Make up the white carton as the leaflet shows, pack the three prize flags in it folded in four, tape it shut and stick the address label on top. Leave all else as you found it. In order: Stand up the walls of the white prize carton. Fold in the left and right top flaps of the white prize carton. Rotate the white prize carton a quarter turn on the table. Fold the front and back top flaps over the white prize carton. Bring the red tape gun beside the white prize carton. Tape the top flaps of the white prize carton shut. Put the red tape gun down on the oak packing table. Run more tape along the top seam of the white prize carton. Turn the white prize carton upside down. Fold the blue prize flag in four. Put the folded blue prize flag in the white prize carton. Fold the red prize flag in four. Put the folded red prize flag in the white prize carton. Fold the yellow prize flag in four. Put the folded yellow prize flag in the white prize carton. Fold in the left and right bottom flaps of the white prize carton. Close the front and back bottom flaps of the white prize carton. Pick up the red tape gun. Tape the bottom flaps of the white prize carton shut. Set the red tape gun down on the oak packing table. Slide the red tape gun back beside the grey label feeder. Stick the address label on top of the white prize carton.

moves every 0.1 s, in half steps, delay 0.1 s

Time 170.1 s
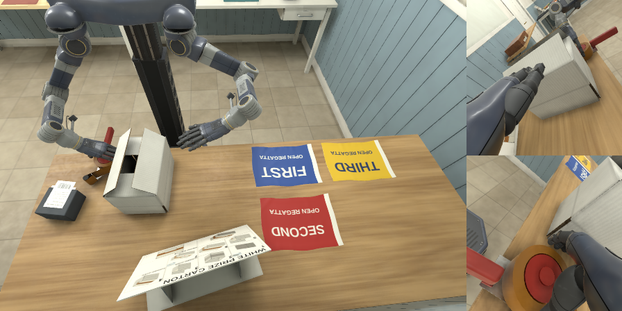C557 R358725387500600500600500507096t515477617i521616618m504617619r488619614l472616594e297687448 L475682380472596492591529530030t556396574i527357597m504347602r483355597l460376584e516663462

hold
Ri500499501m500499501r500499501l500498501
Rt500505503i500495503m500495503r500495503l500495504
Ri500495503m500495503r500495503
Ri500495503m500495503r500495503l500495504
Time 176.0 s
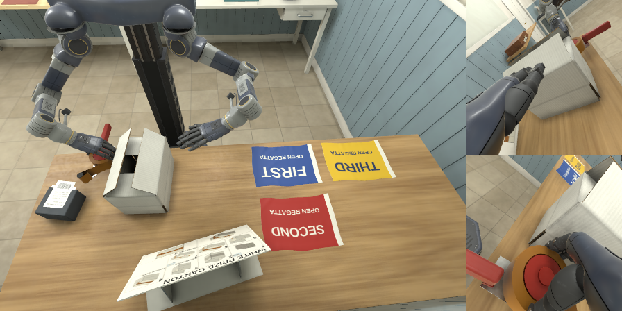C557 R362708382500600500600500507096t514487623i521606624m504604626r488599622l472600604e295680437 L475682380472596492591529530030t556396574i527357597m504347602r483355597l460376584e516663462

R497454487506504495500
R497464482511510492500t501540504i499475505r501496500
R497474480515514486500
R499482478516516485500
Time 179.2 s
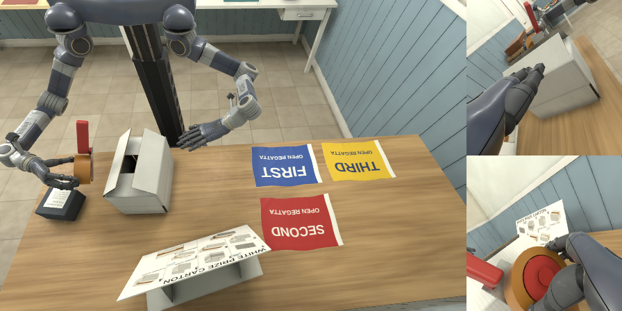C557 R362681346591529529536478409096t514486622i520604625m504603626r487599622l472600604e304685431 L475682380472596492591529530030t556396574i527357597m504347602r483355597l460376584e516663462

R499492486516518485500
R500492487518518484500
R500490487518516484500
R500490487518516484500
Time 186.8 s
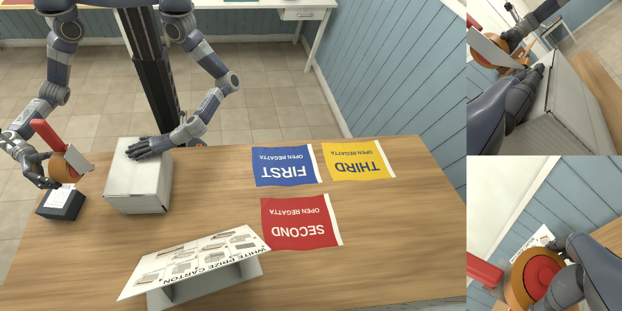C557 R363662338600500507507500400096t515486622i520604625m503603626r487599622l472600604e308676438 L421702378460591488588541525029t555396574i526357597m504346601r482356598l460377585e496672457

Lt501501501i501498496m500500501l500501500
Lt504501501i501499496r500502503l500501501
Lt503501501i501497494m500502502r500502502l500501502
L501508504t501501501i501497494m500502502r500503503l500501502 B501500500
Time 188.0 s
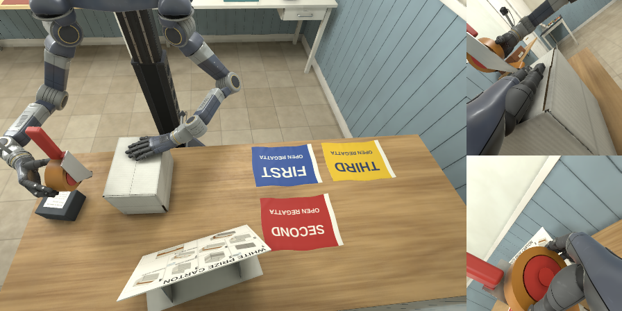C557 R363662330600500507507500400096t514486622i520604625m503603626r487599622l472600604e309676431 L421702378461591488588541525031t556396574i527355596m504346601r482355597l460377585e497673457

L500508530t500500501i500501501m501504504r501503503 B514500500
L501506527 B512500500
L500506523t498500501i500502502m500504505r501503504 B510500500
L500508520m500505506r501504504 B508500500
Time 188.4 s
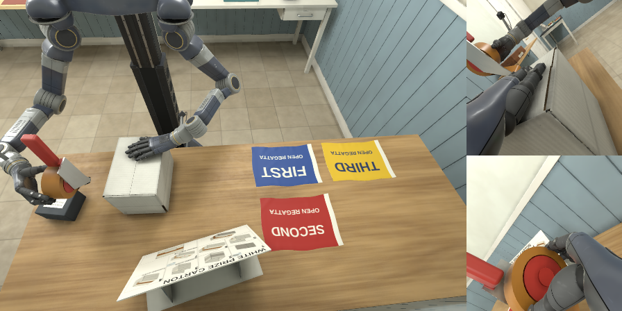C557 R364662324600500507507500400096t514486622i520604625m503603626r487599622l472600604e309676425 L421702378460591488588541525030t557396574i527356596m505346601r483355597l460377585e497674457

L501508514t499500501i499502502r501503504 B505500500
Lm500504505
hold
Rt504539505 Lt500501501r500502503
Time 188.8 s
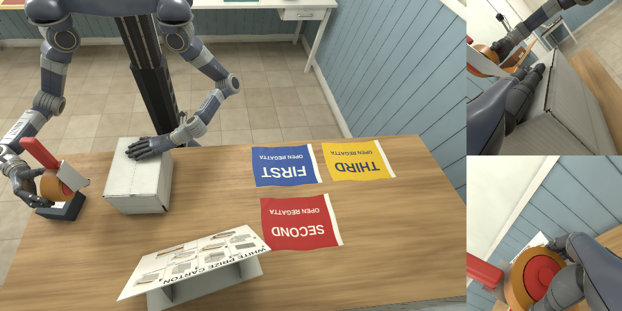C557 R364662323600500507507500400096t514486622i520604625m503603626r487599622l472600604e309676423 L421702378460591488587542525030t556396574i527357596m505346602r483356598l460377585e496675457

Li500502502m500503504r500502502
Lt500501501i500502502m500503503l501500501
hold
Lt499500501i500502503m500503503
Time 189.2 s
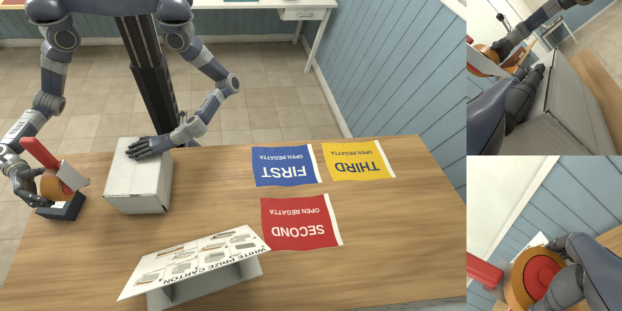C557 R364662323600500507507500400096t514486622i520604625m503603626r487599622l472600604e309676423 L421702378460591488587542525029t555396575i527357597m504347603r483356599l461377585e496675457

Li500501502l500499499
Lr500501500l499500499
Lr500500499l499499498
R500498500 L501500502500500500500i500501500m501502501l500500499
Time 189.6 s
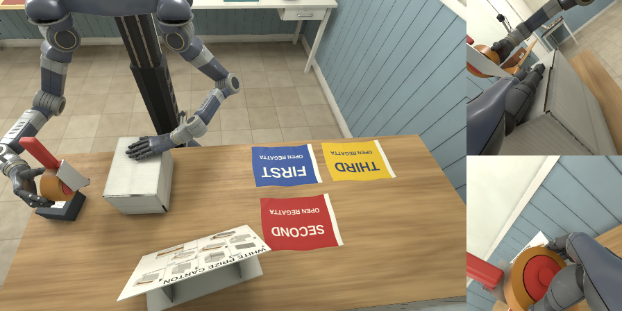C557 R364662323600500507507500400096t514486622i520604625m503603626r487599622l472600604e309676423 L421702378460591488587542525029t555396575i527357598m504348604r482357600l460377585e496675457

R506498485500500497500 Lt499500500i500501500m501502501r501500499l500500501
R517498467502500496500 L500502503t499500500i500499499m500501499r500499497
R523502457504502495500 Lt501500500i500498498m500500498r500499496
R520502454504502495500 Lt499499500m500499497r500498495
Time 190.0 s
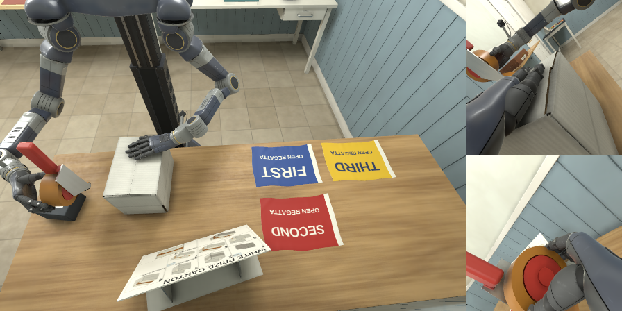C557 R366662317600498507507501400096t514486622i520604625m503603626r487599622l472600604e310675419 L421701378458590487586544525028t555396574i527357598m504349605r483357601l460377585e496675458

R520500454504502495500 Lt500500501m500499497r500498495
R520498457501502494500 Lt500501501m500500498r500500497l500502502
R521500459501502494500 Lt500501501m500499497r500501501
R523502457504502495500 Li500501501m500500499r500500502l500501501
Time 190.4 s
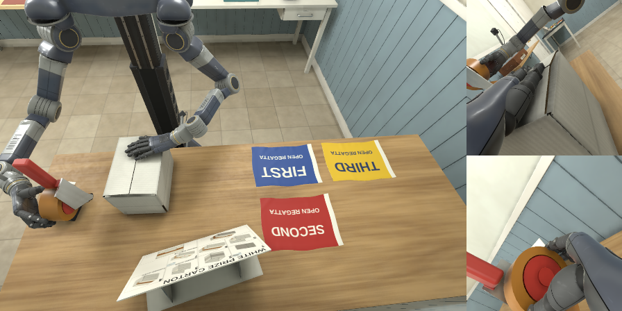C557 R371663307600494506506502400096t514486622i520604625m503603626r487599622l472600604e314671409 L421701378458590487587544525029t555396574i526356596m504347600r483355595l460377585e496675458

R528504461 Lt501501501m500499501l500499499
R536504468503502498500 Lt500501502m500499501r500502504
R541506478503500498500e522484473 Lt499501502i501501502m500501502r500501501l500501500
R546508490503500498500e521490481 Lm500501502r500501502
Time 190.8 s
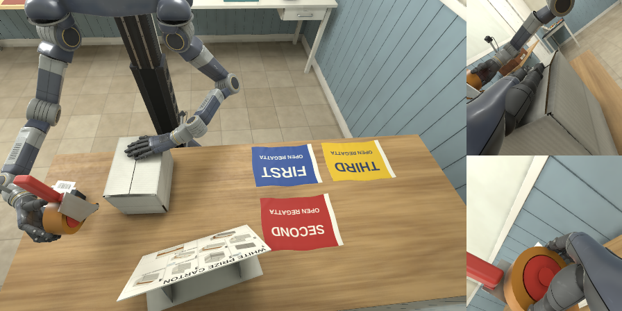C557 R378664298599491505505505400096t514486622i520604625m503603626r487599622l472600604e320667400 L421701378458590487587543525030t555396574i527356596m504346600r483355597l460376584e496675458

R549510495504502499500
R550510497 Li500501501l500501501
R549510498503500500500 Lr500501501
R548510501504500499500 Li500501501
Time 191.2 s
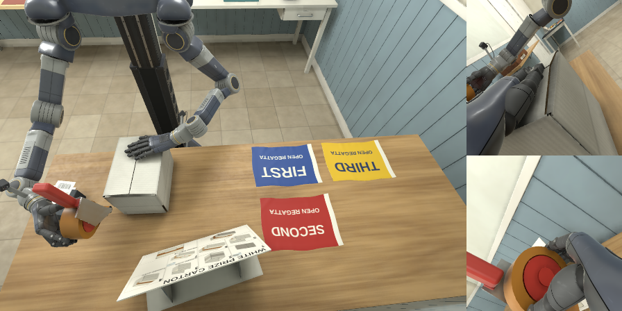C557 R389667296599491504505507400096t514486622i520604625m503603626r487599622l472600604e325666398 L421701378458590487587543525030t555396574i527356597m504346602r482355597l460377585e496675458

R548512504
R548516506503500500500 Ll501501501
R546518510
R545520516 Ll501501502
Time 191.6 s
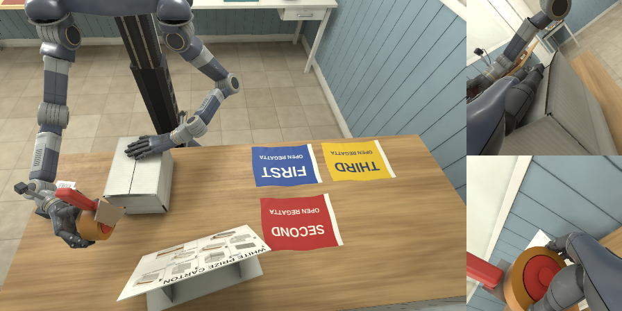C557 R400671297599491504505509401096t514486622i520604625m503603626r487599622l472600604e331666396 L421701378458590487587543525030t555396574i527356597m504346602r482355597l460378585e496675458

R543520520
R540518520 Li500502502
R525512513e508504501 Lr500502502l500500501
hold
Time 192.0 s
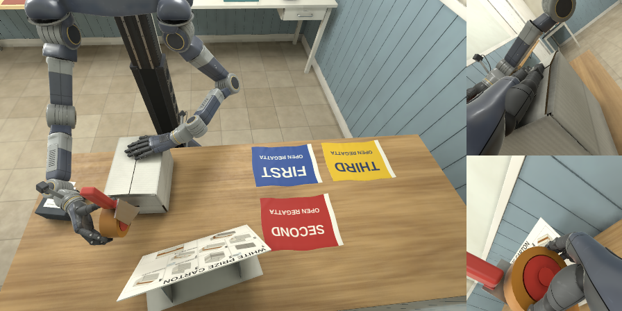C557 R409676300599491504505509401096t514486622i520604625m503603626r487599622l472600604e336669398 L421701378458590487587544525030t555396574i527357597m504346602r482355597l460377586e496675458

R498496501 Ll500499499
Ll500502502
hold
Lt499501502i500501501l500501501
Lt498500502l500499499
R500496503
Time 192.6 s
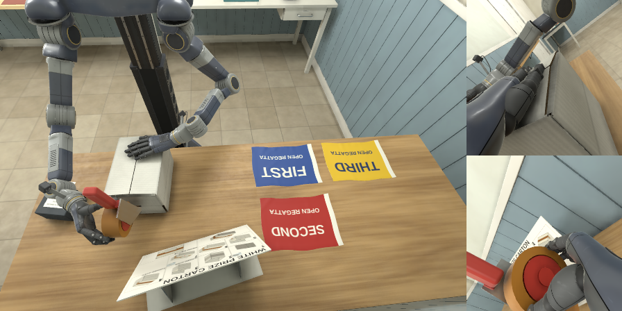C557 R409676300599491504505509401096t514486622i520604625m503603626r487599622l472600604e335669398 L421701378458590487587544525030t555396574i527357597m504346602r482355597l460377586e496675458

Lt496500502
Lt497500501r500501501l500500499
hold
Lt496500502l500501500
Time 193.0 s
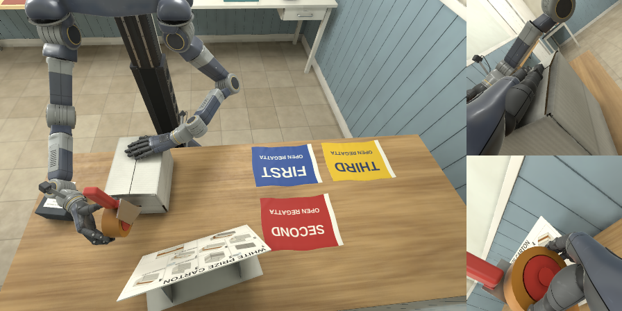C557 R409676300599491504505509401096t514486622i520604625m503603626r487599622l472600604e335669398 L421701378458590487587544525029t553396575i527357597m504346602r482355597l460377585e496675458

R498496504
R498496507 Ll500500501
R499496508 Lt496499501r500501502
R500496510
